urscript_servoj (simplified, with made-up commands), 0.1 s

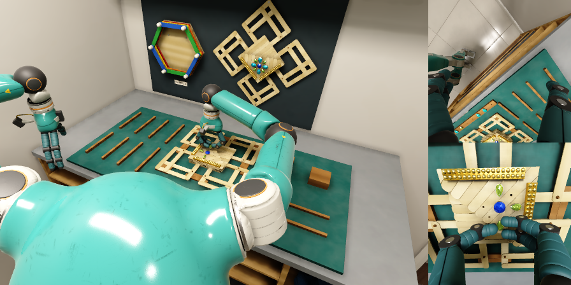R joints 96 45 -57 77 80 -97 -17, 591 -135 852, -1 0 -100, 38 93 0, 4, tips 0 -11 129, 12 10 131, -12 10 131. L joints 121 105 -82 125 -71 90 66, 392 338 980, 1 0 -100, 94 33 1, 126, tips 0 88 138, 12 -86 139, -12 -87 139. Torso joints 400. Base. Camera -246 -155 1507, 80 1 -60, 3 -100 2
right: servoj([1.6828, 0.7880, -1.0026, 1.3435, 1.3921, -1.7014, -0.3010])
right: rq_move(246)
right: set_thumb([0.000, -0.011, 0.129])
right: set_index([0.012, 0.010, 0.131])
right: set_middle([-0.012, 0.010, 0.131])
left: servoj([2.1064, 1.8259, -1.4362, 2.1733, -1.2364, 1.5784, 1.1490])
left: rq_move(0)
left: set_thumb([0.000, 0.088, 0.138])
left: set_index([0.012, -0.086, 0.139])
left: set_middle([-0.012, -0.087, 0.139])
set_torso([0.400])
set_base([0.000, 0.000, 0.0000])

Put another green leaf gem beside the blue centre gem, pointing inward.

right: servoj([1.6799, 0.7861, -1.0026, 1.3396, 1.3924, -1.6999, -0.3041])
right: rq_move(255)
right: set_thumb([0.000, -0.009, 0.128])
right: set_index([0.012, 0.008, 0.130])
right: set_middle([-0.012, 0.008, 0.130])
set_base([0.000, 0.000, -0.0001])
